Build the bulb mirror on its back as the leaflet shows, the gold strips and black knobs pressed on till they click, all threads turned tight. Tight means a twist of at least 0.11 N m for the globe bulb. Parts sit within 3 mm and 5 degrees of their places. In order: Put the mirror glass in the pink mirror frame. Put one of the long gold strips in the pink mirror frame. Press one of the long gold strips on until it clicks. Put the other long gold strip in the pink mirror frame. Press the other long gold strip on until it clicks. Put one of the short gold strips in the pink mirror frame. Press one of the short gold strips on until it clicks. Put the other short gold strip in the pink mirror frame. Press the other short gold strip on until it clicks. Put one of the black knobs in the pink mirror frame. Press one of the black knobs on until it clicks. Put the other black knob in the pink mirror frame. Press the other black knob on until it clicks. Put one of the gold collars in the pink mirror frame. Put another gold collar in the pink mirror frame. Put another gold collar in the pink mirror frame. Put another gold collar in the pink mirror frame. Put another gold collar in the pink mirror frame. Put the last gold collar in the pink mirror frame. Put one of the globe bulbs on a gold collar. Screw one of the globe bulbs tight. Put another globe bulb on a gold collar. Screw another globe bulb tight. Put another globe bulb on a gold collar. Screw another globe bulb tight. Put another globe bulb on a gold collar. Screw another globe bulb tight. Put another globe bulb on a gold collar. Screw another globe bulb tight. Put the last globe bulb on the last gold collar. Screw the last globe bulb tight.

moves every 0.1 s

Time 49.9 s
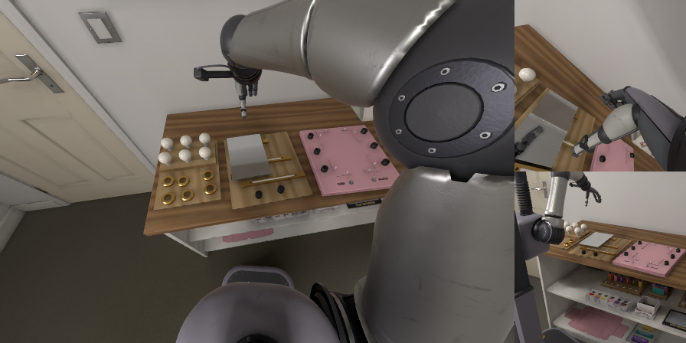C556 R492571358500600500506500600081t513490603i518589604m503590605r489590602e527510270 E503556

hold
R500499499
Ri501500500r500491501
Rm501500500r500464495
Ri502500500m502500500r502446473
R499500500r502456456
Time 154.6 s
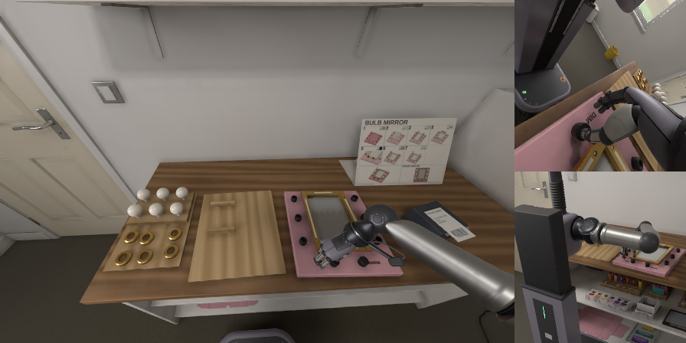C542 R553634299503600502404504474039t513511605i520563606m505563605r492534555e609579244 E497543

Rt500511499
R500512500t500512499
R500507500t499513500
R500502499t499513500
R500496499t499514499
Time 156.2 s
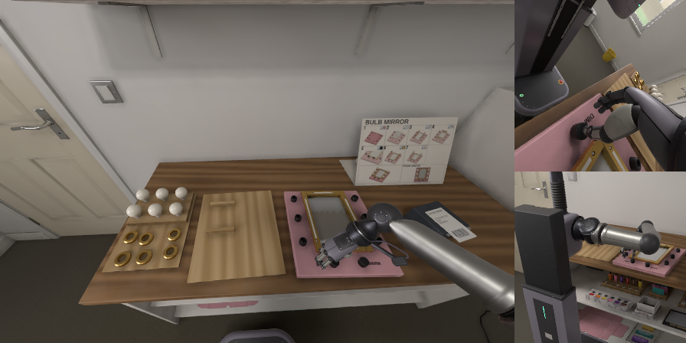C542 R553632298500600500404500474034t512516605i520563606m505563605r492534555e608579242 E497543

hold
hold
hold
R499503500
R499506500
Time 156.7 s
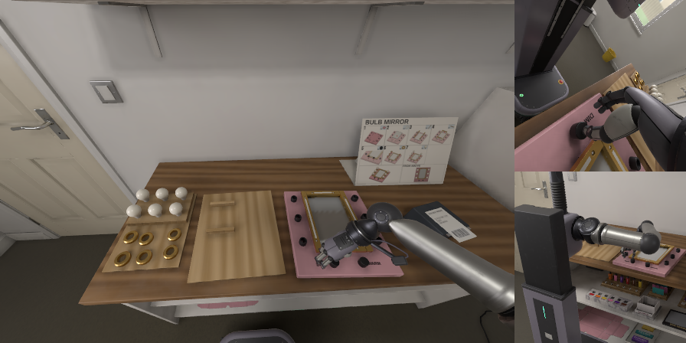C542 R553632298500600500404500474034t512516605i520563606m505563605r492534555e608579242 E497543

R499509500
R499510500
R499512499
R499515499
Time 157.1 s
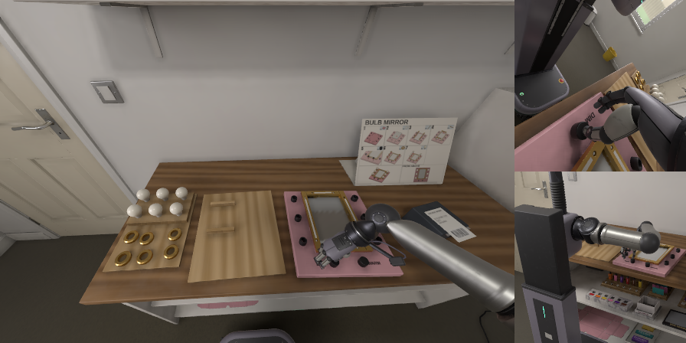C542 R553634299501600501403501474036t513515604i520563606m505563605r492534555e609579244 E497543

R500516500
R500516500t500502500
hold
R501516500t500503501
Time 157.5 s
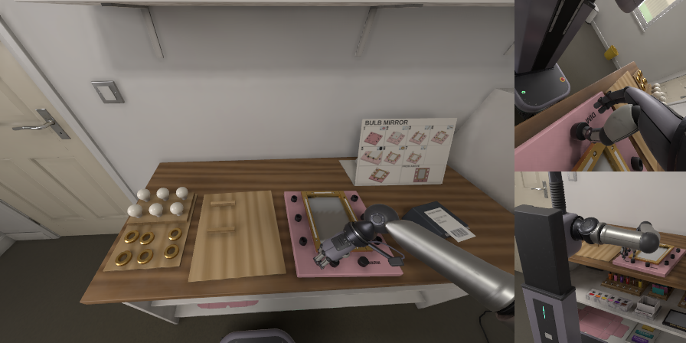C542 R553634299503600502404503474036t513514604i520563606m505563605r492534555e609578244 E497543

hold
Rt500504501
hold
R500515500
R500510499t499504501
R500505499
R500499499t499505501
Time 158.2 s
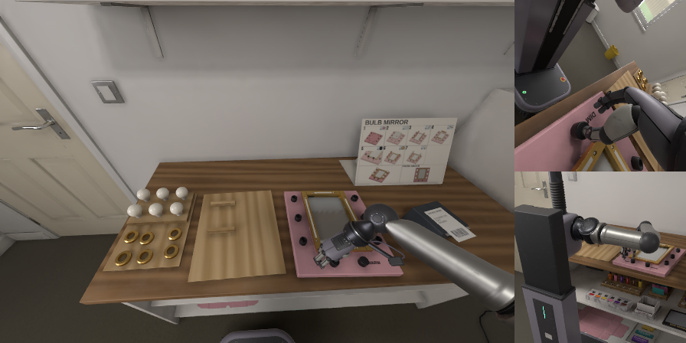C542 R553634299503600502404503474035t513515604i520563606m505563605r492534555e609578244 E497543

R500494500
R499493500
R499494500t500502500
Rt500498500
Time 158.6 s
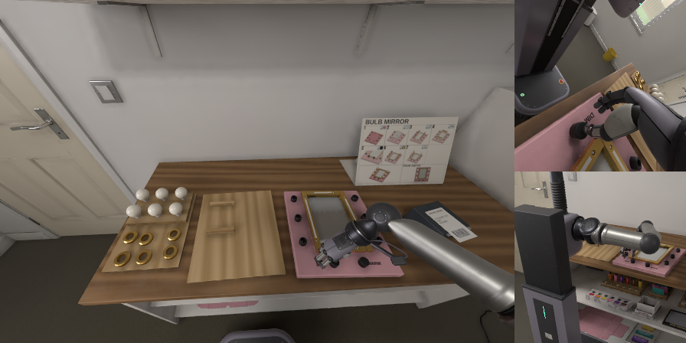C542 R553632298501600500404501474031t512519605i520563606m505563605r492534555e608579243 E497543

hold
Rt500497500
hold
R494496500t501493500i500506500m500506500
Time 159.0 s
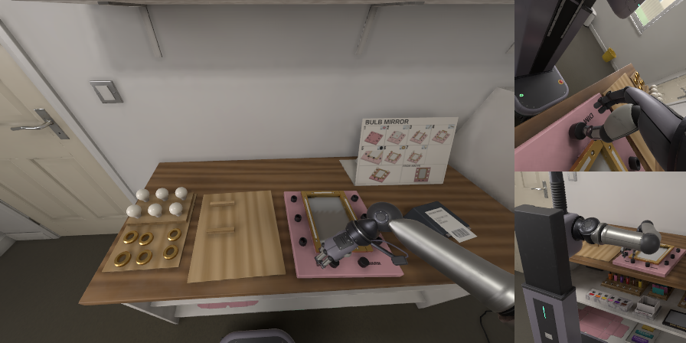C542 R553632298500600500404500474034t512516605i520563606m505563605r492534555e608579242 E497543

R485488501t501488500i500512500m500512500
R469485503
R451490505500499500500t500493499
R437497506e489471551
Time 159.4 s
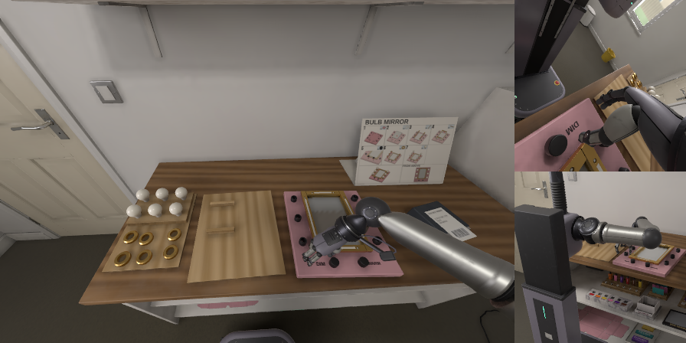C542 R542628299500600500404500473057t513505605i520574606m505574605r492534555e608575248 E497543

R428502506e481469561
R425504506500499501500t500499500e472470566
R423505505500498501500e465474568
R423505506
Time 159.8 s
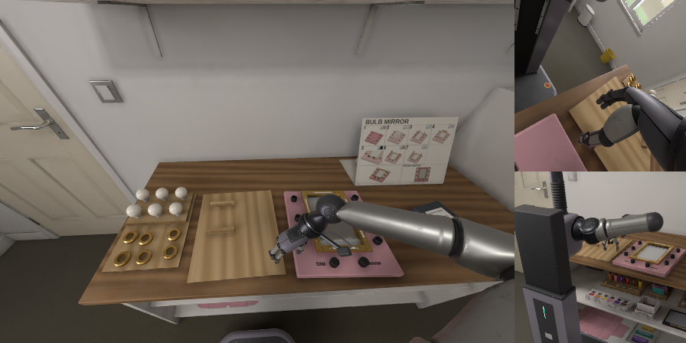C542 R519629301501600500404501472058t513504604i520575606m505575605r492534555e600564269 E497543

R423504506
R423504506500499501500
R423504506
R423504506500499501500
